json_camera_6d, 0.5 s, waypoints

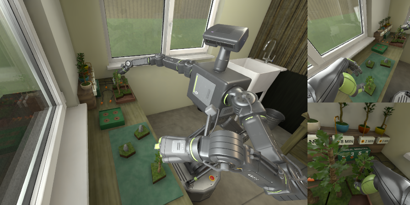R -353 -182 1316, -15 97 20, -96 -19 22, 2, tips 15 38 124, 24 53 125, 6 56 125, -10 43 55, -22 42 50. L 59 162 493, 1 45 89, 99 13 -8, 27, tips 15 -26 124, 24 -67 125, 6 -68 125, -10 -40 66, -21 -39 60. Base. Camera 707, 3 -82 -58
{"right": {"position": [-0.353, -0.182, 1.316], "rotation": [-0.256, 0.159, -0.953, -0.955, -0.193, 0.224], "gripper": 0.002, "thumb": [0.015, 0.038, 0.124], "index": [0.024, 0.053, 0.125], "middle": [0.006, 0.056, 0.125], "ring": [-0.010, 0.043, 0.055], "little": [-0.022, 0.042, 0.050]}, "left": {"position": [0.059, 0.162, 0.493], "rotation": [0.158, -0.880, 0.447, 0.987, 0.135, -0.083], "gripper": 0.027, "thumb": [0.015, -0.026, 0.124], "index": [0.024, -0.067, 0.125], "middle": [0.006, -0.068, 0.125], "ring": [-0.010, -0.040, 0.066], "little": [-0.021, -0.039, 0.060]}, "base": [0.000, 0.000, 0.000]}

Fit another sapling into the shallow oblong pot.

{"right": {"position": [-0.357, -0.167, 1.326], "rotation": [-0.257, 0.159, -0.953, -0.955, -0.193, 0.225], "gripper": 0.000, "thumb": [0.016, 0.049, 0.121], "index": [0.022, 0.048, 0.124], "middle": [0.006, 0.047, 0.120], "ring": [-0.010, 0.044, 0.055], "little": [-0.021, 0.041, 0.051]}, "left": {"position": [0.059, 0.162, 0.493], "rotation": [0.158, -0.880, 0.448, 0.987, 0.135, -0.083], "gripper": 0.027, "thumb": [0.015, -0.026, 0.124], "index": [0.024, -0.068, 0.125], "middle": [0.006, -0.068, 0.125], "ring": [-0.010, -0.040, 0.065], "little": [-0.021, -0.039, 0.060]}, "base": [0.000, 0.000, 0.000]}
